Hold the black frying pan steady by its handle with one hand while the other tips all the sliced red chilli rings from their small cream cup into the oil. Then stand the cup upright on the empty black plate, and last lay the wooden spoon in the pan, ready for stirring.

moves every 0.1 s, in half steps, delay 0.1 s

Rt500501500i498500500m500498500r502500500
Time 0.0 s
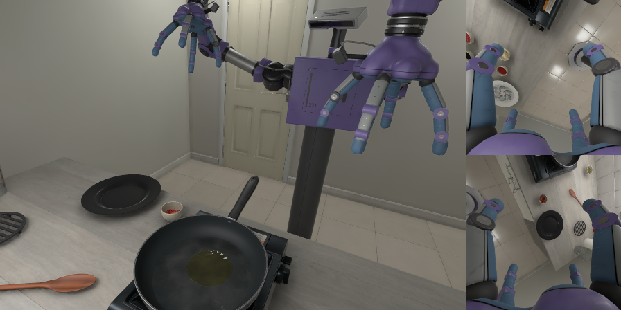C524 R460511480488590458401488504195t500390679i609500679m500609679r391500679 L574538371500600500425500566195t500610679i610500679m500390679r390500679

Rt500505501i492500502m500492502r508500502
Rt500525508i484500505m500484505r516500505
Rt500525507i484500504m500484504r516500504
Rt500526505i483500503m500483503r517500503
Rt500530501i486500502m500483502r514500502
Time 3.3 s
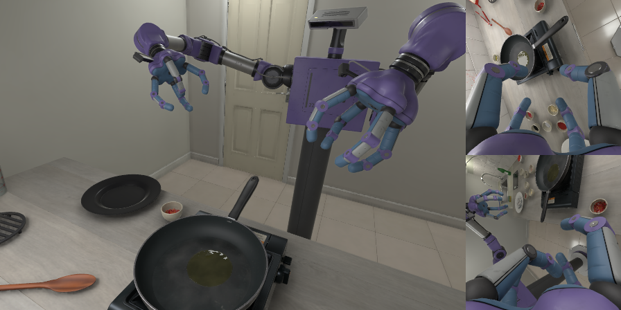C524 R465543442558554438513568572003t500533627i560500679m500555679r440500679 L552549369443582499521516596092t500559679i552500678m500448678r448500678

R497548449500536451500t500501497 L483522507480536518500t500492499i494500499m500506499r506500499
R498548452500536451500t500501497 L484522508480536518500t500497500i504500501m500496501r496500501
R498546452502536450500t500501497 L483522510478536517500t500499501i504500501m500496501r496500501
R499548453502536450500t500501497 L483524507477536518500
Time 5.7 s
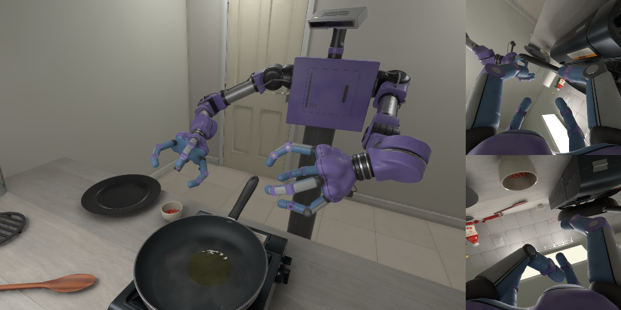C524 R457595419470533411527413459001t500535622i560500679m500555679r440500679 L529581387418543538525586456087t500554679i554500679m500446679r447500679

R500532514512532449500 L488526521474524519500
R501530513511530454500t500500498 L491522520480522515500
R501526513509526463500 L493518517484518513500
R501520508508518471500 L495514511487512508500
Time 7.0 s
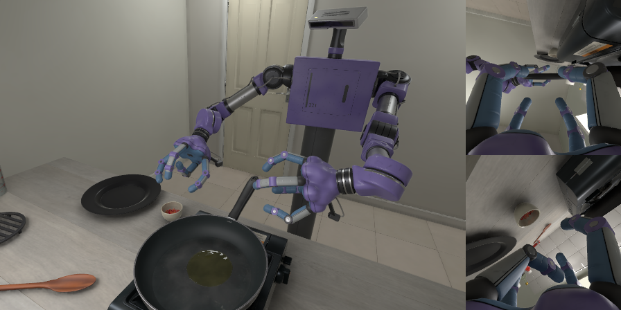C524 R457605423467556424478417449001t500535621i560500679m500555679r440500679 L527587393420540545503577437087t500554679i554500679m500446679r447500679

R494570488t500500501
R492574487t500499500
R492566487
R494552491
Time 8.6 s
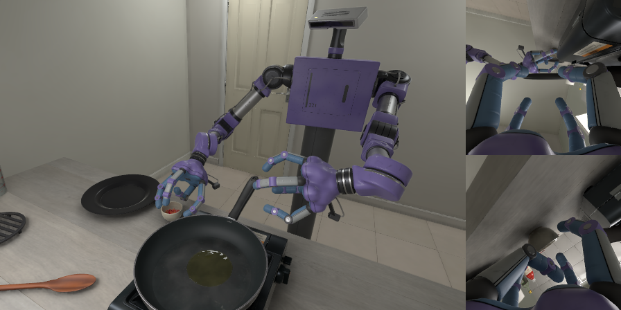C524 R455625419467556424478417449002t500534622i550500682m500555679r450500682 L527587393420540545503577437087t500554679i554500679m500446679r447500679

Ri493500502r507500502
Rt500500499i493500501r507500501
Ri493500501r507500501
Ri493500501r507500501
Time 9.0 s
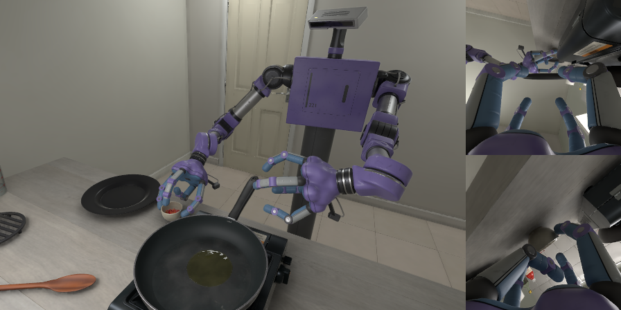C524 R455625419467556424478417449001t500534621i542500684m500555679r458500684 L527587393420540545503577437087t500554679i554500679m500446679r447500679

Ri493500501r507500501
Rt500500501r507500501
Ri493500500r507500500
Ri491499499r510499499 Lt500498500i499500500m500501500r501500500
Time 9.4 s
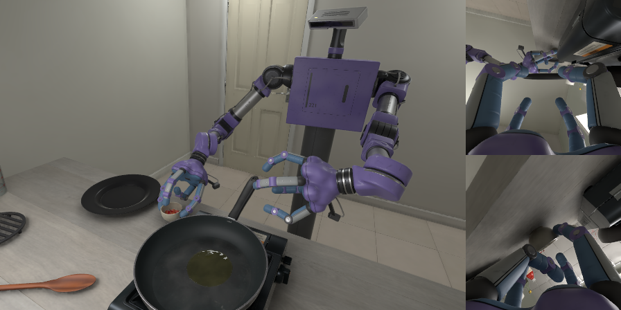C524 R455625419467556424478417449001t500534622i541501686m500555679r460501687 L527587393420540545503577437087t500554679i554500679m500446679r447500679

L491504506t500487500i488500500m500512500r512500500
L478512514
R500494500 L464520523t500487500i488500500m500512500r512500500
R500480497 L456522528t500487500i488500500m500512500r512500500
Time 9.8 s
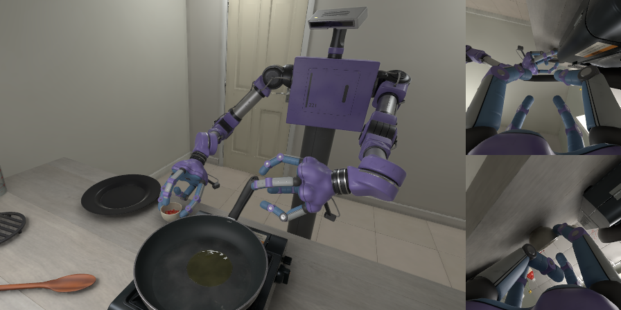C524 R455625419467556424478417449001t500534622i541500687m500555679r460500687 L523589395420540545502577437063t500540679i542500679m500458679r458500679

R503456492500496500500 L459522527t500487500i488500500m500512500r512500500
R508430486498490499500 L469516520t500487500i488500500m500512500r512500500
R513408478500482500500 L483510510t500489500i487500500m500513500r513500500
R518392468500476500500 L493502503t500498499i494500499m500506499r506500499
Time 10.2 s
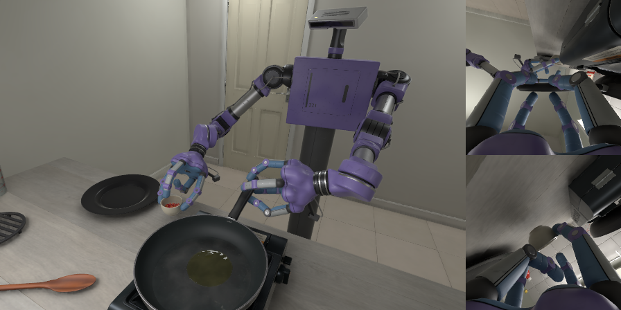C524 R457612416472556422481417447001t500534622i541499687m500555679r461499687 L516593399420540545502577437033t500525680i528500679m500472679r472500679

R523386457500472500500 Lt500498497i498500497m500502497r502500497
R529390445500468497500 Lt500495496i496500496m500505495r505501495
R538406429499466494500 Li497499497m500503497r504501497
R549426414500466493500 Lt500494497i496499498m501504498r504501498
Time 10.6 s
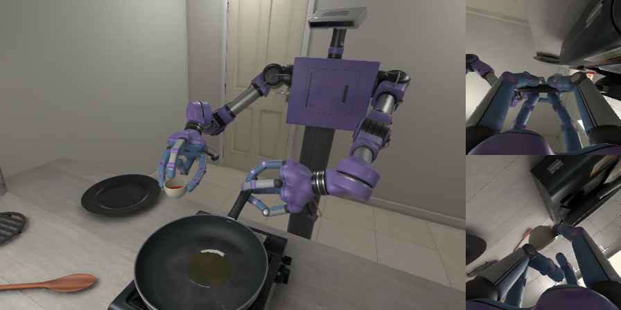C524 R465588403494556418493417444001t500534622i541499687m500555679r461499687 L516593399420540545503577437029t500524678i525500677m499475676r475499677

R558450401499466492500 Lt500493497i495500498r505501498
R564470393498468489500 Li494500498m502505499r506502498
R565486392498470489500 Lt500492496i493499497m502507497r507502497
R566496390501472488500 Lr508502497
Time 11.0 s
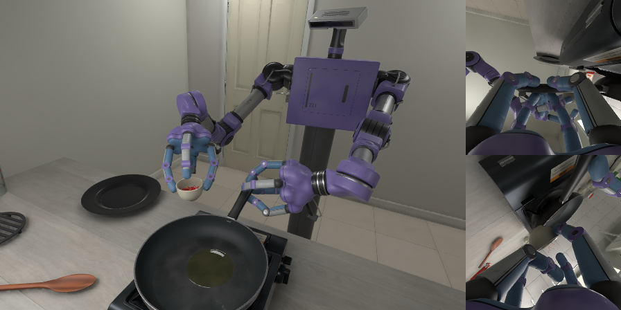C524 R478583384515556418499417444001t500534622i541499687m500555679r461499687 L516593399420540545503577437028t500524678i524501676m499475677r475499677

R566504390502474484500 Lt500491496r508503496
R566506390502478480500
R562506399505488469500
R558504408509500457500
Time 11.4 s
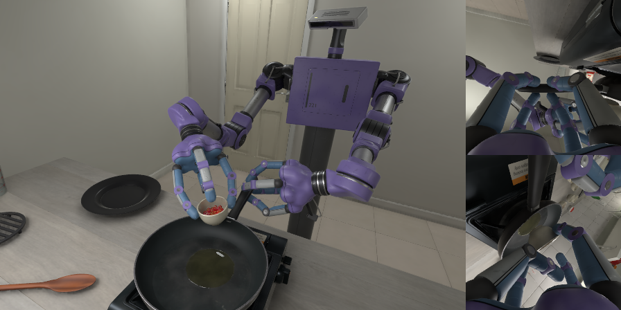C524 R493583362537553424496419441001t500534622i541499687m500555679r461499687 L516593399420540545503577437028t500523678i523501676m499475677r475499677

R540504433511510454500
R522504462513518458500
R506504487512518466500 Lm503507497r508504496
R500502497509516477500
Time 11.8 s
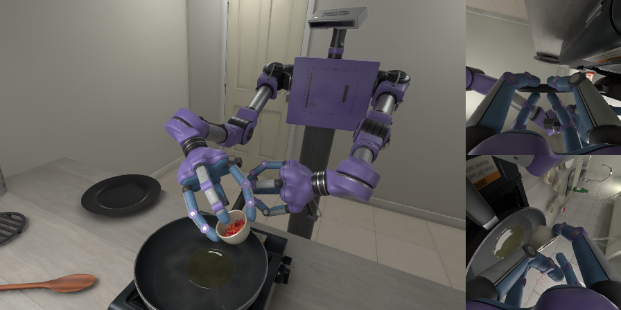C524 R500583352545548425468430436001t500534622i541499687m500555679r460499687 L516593399420540545503577437028t500523678i523501676m499475677r475499677

R498502499505510486500
Li494498497m504507497r508505496
R499502502
hold
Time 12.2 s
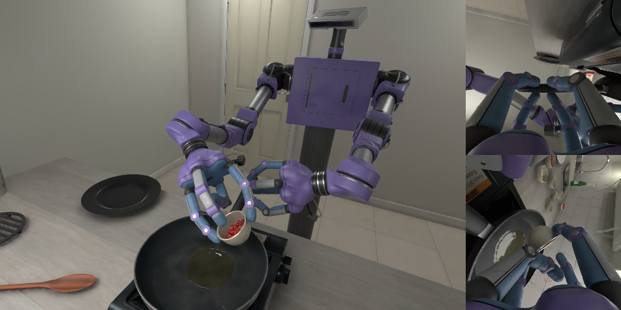C524 R500583352545547424462434436001t500534622i541499687m500555679r460499687 L516593399420540545503577437028t500523678i523501676m499476677r475499677

hold
Lm504506497r507506496
L500500500
hold
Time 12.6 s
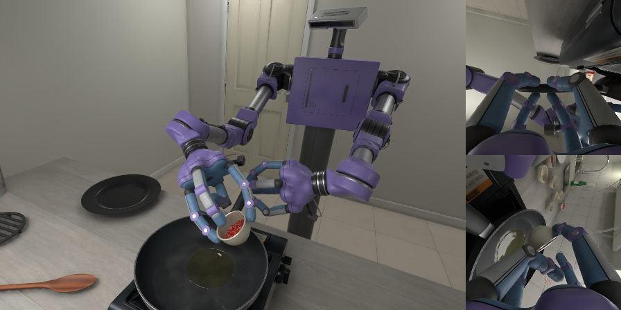C524 R500583352545547424462434436001t500534622i541499687m500555679r460499687 L516593399420540545503577437028t500523678i523501676m499476677r475499677

hold
hold
hold
Lt500491495i494497497m505506497r507507496
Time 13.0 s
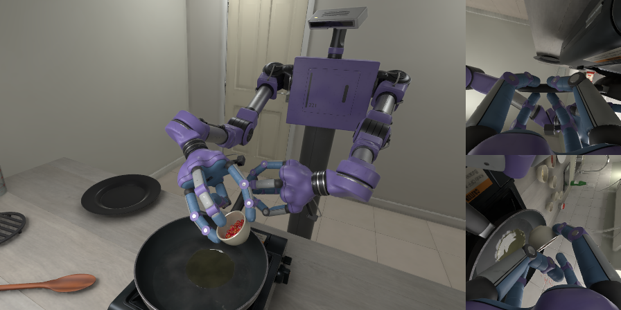C524 R500583352545547424462433436001t500534622i541499687m500555679r460499687 L516593399420540545503577437028t500523678i523501676m499476677r475499677

hold
hold
R501500498503504492500
R501498498507508483500
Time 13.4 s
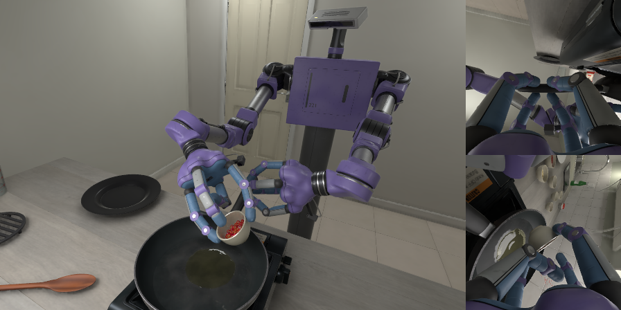C524 R500584352545547424460435436001t500534622i541499687m500555679r460499687 L516593399420540545502577437028t500523678i523501676m499476677r475499677

R502498497512514472500
R501498496517520463500
R500500493520524455500
R499498492520526451500
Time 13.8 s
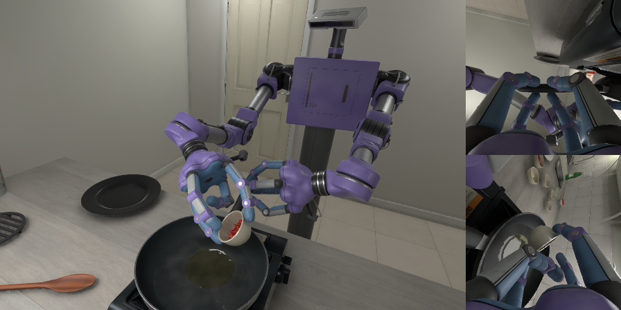C524 R500583351547544423434459437001t500534622i541499687m500555679r460499687 L516593399420540545502577437028t500523678i523501676m499476677r475499677

R496496492519526450500
R493496493520526448500 Lt500490495i495497498m506506498r507508497
R490498493520524448500
R489496492520524448500
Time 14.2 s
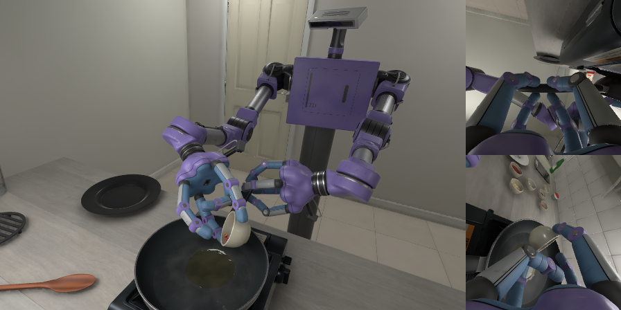C524 R499582349548538421415497447001t500534622i541499687m500555679r460499687 L516593399420539545502578437028t500523678i524501677m499476677r475500677

R489498492518522451500
R490498493516518457500
R489500495515514462500
R491498496514514466500 Lm507506497
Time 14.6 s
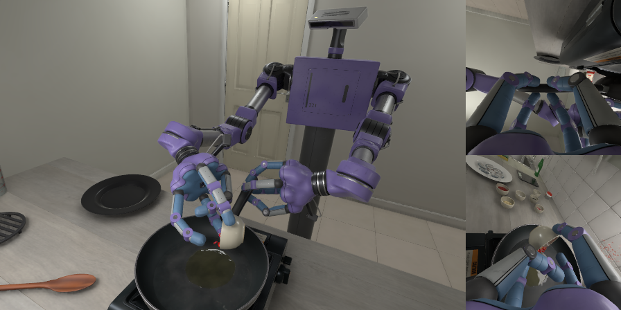C524 R497582347549534420413530460001t500534622i541499687m500555679r460499687 L516593399420539545502578437028t500524678i524501677m499476677r475500677

R491498496514514466500
R492496494513512465500
R489496495512512466500
R488498496513512468500
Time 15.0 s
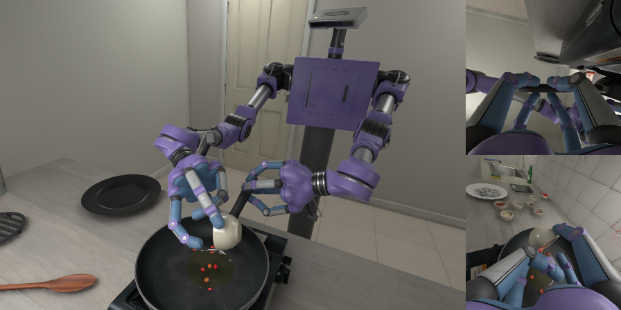C524 R495581346549530419419551470001t500534622i541500687m500555679r460500687 L516593399420539545502578437028t500524678i524501677m499476677r475500677

R490500497514512466500
R488500496514512466500
R489500495514510466500
R488500496512510466500
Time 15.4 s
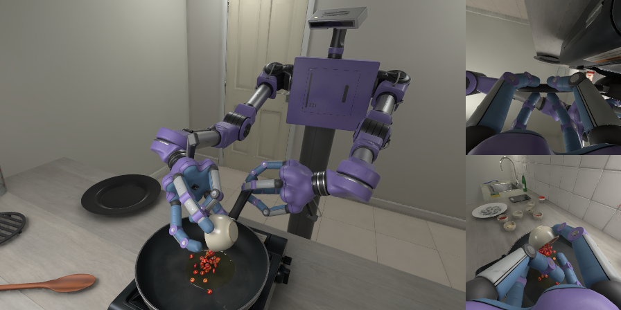C524 R493581345550527418433572483001t500534622i541500687m500555679r460500687 L516593399420539545502578437028t500524678i524501677m499476677r475500677

R490502497512510466500
R490504497514510466500
R490502497514510466500
R490502497513510465500
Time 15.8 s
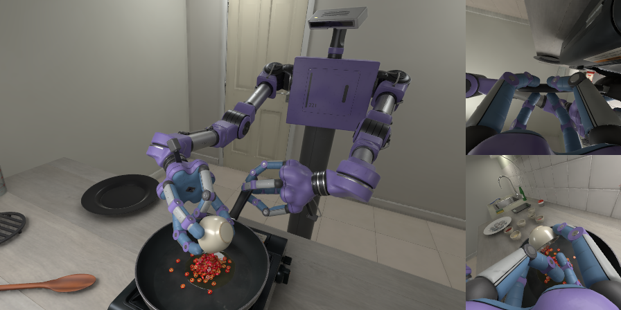C524 R491581345550524417452588496001t500534622i541500687m500555679r460500687 L516593399420539545502578437028t500524678i524501677m499476677r475500677

R487498501504508466500
R489488502493504468500
R493482507481502474500
R496476509472500478500
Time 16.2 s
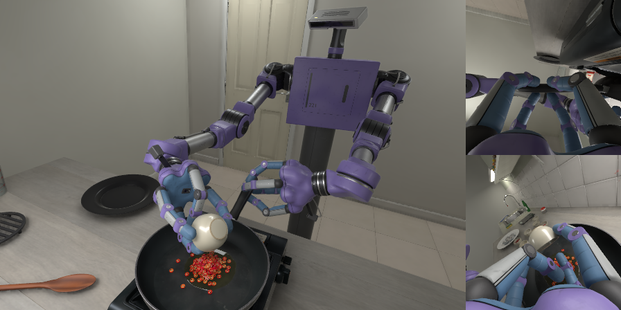C524 R488578345551507414474596492001t500534622i541500687m500555679r460500687 L516593399420539545502578437028t500524678i524501677m499476677r475500677

R496478509471500482500
R495480507475500487500
R498488503485500494500
hold
